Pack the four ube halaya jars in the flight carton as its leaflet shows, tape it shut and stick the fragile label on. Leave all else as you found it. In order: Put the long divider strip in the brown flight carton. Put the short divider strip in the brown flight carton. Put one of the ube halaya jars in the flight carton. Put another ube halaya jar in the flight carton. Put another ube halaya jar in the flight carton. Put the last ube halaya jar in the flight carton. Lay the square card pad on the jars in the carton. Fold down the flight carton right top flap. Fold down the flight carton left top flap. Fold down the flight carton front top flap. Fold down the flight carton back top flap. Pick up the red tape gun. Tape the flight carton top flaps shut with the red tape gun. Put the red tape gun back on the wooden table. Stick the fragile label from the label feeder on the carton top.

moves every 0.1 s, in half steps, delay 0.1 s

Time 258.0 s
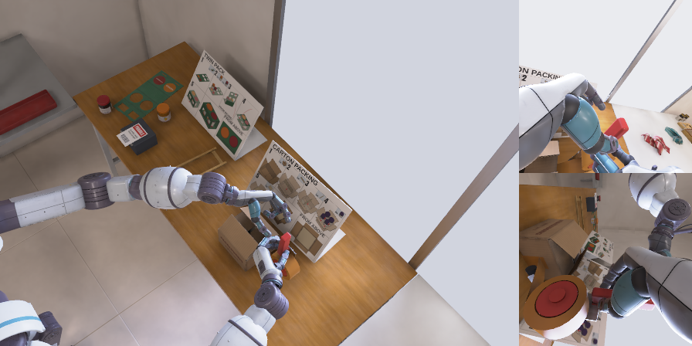C558 R534897421558550564433484573016t519538653i529573654m506576653e449883285 L529871432555550434423500436042t522485653i522399655m508446593e371885469

R500498500500500500500
L501500497t500498500i500501500
L507504489t500495500i500505500e503490501
L512508479e506478504
Rt500533487 L515510476t500495500i500505500e506470504
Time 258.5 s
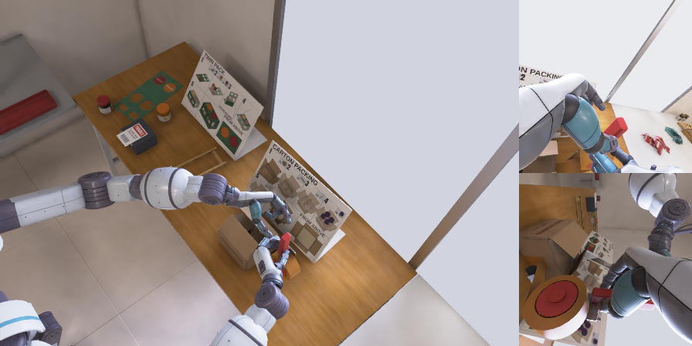C558 R534897421558550564433484573016t519538653i529573654m506576653e449883285 L530872430555550434423500436037t522482653i522403655m508446593e371883469

L515508476t500496500i500505500e506466504
L516510478t500496500i500505500e507466502
L516510478t500496500e510470497
L515510476t500499500i500503500e511468496
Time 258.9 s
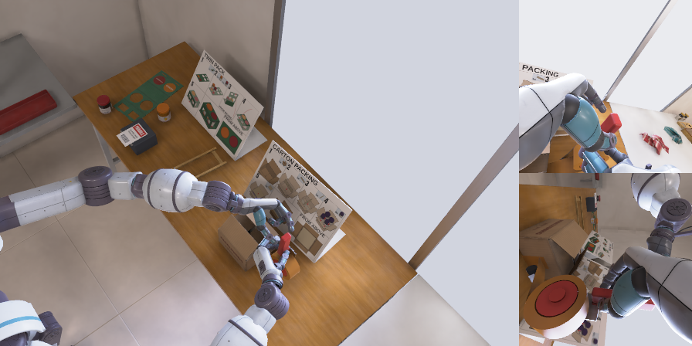C558 R534897421558550564433484573016t520538653i529573654m506576653e449883285 L534874425555550434423500436030t521477653i522408655m508446593e373876469

L513508477t500495499i500507499m500500497e510470497
L508506485t500501500i500501500m500499500e505482496
Lt500499500i500499500e502492499
Rt501534487m500489496
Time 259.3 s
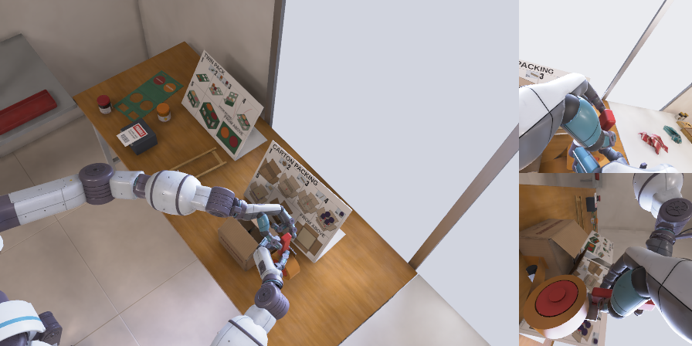C558 R534897421558550564433484573016t520538653i529573654m506576653e449883285 L536875422555550434423500436028t521476653i522409655m508445592e375872469

Lm500500501
hold
hold
R497498499
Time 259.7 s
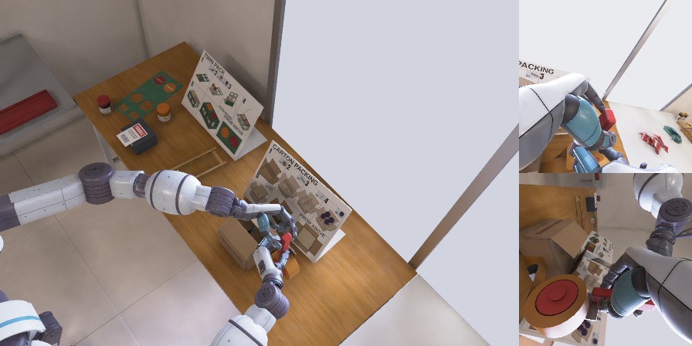C558 R534897421558550564433484573016t520538653i529574654m505576653e449883285 L536875422555550434423500436028t521475653i522409655m508446593e375872469

hold
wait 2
L496498499e496496506
L494498500e493490511
L494498500e494494508
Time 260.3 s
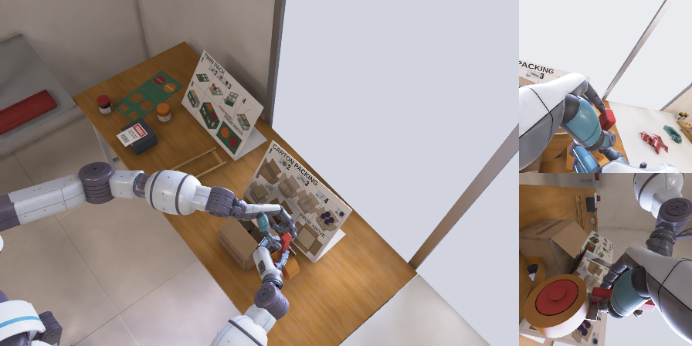C558 R534897421558550564433484573016t520538653i529574654m505576653e449883285 L535875422555550434423500436028t521475653i522409655m508446593e374871470

L496498501e497496505
hold
hold
Lt500498500i500502500
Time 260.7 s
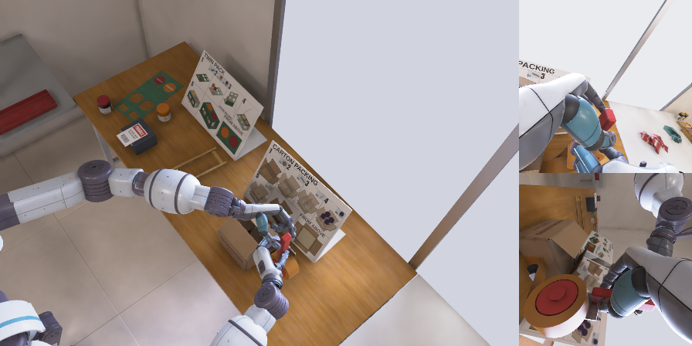C558 R534897421558550564433484573016t520538653i529574654m505576653e449883285 L535875422555550434423500436028t521475653i522409655m508446593e374871470

Lt500495500i500505500
hold
Lt500495500i501505500
Lt500496500i501505500
Lt500496500i501505500
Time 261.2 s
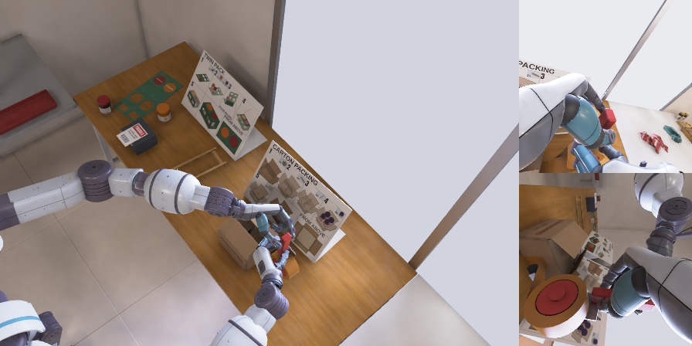C558 R534897421558550564433484573016t520538653i529574654m505576653e449883285 L535875422555550434423500436020t522470653i523414655m508446593e374871470

Lt499496500i500505500
Lt500499500i499500500
Lt501489497i502512497m500500498
Lt502477493i504524492m500501496
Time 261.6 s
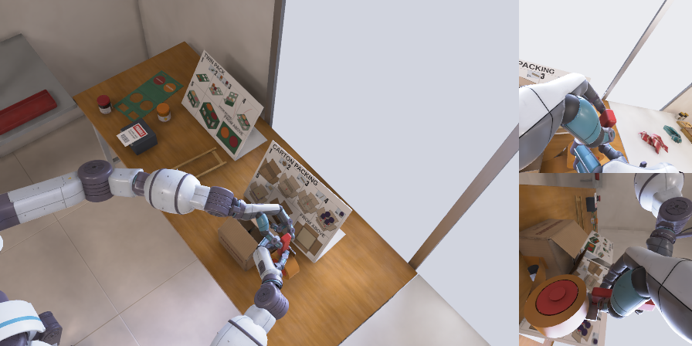C558 R534897421558550564433484573016t520538653i529574654m505576653e449883285 L535875422555550434423500436016t522467653i523416655m508446593e374871470

Lt503468488i506534487
Lt503469489m500500496
Lt503469489m500500496
Lm500500496
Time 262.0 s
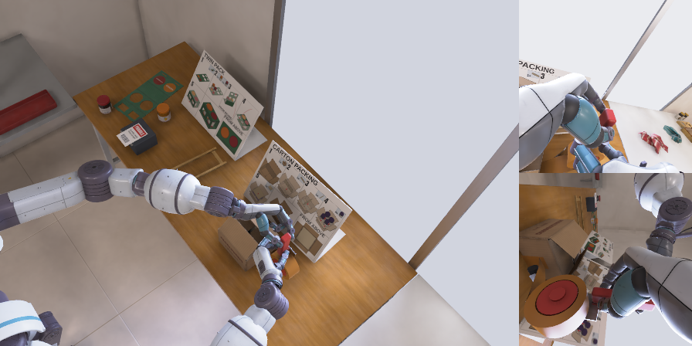C558 R534897421558550564433484573016t520538653i529574654m505576653e449883285 L535875422555550434423500436013t522465653i523418655m509446587e374871470

Lm500500496
R500498500t501526491i500487496m501492497
Rt500509498i500496499m500497499 Lm500500496
Rt500499500i500501500m500501500
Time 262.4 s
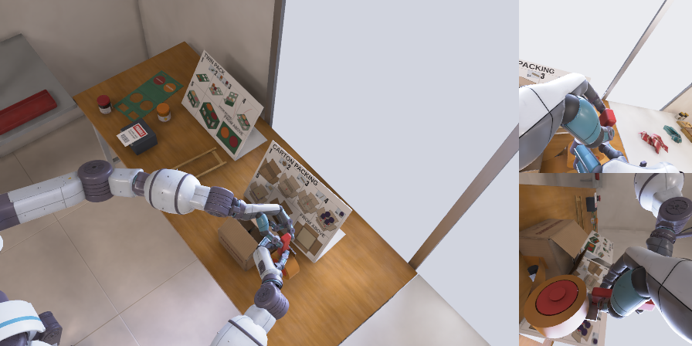C558 R534897421558550564433484573017t521538653i529574654m505576654e449883285 L535875422555550434423500436013t521465653i523418655m509446583e374871470

Lm500500496
Rt499500500m500501500
Rt499500500i500500499m500501500 Lm500499498
Rt500498500i500502500m500503500
Rt500494499i500508500m500507500
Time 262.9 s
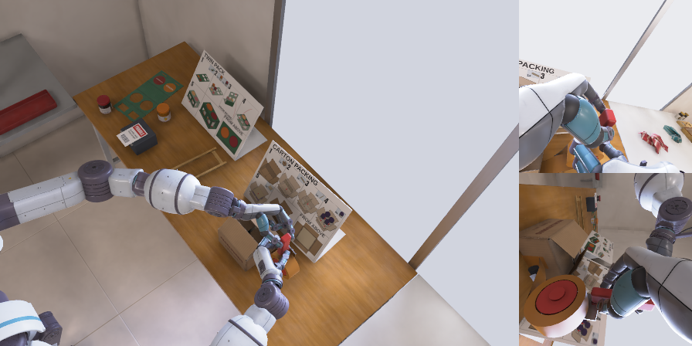C558 R534896421558550564433484573021t520536654i529576654m505578654e449883285 L535876422555550434423500436013t521465653i523418655m509445579e374871470

Rt501493499i500510500m500508500
Rt501496500m501505501
Ri500503500
hold
